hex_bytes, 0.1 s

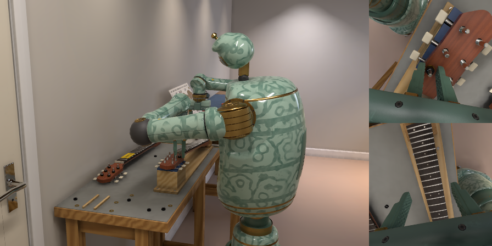R 76 444 1963, 0 100 0, 96 0 -27, 70. L -17 483 1556, 0 100 -1, -100 0 -6, 20. Base. Camera 606, 0 22 98, 100 -1 0

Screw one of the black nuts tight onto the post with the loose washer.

8008008008008008005E18057FC7FD8038095B2D13800800800
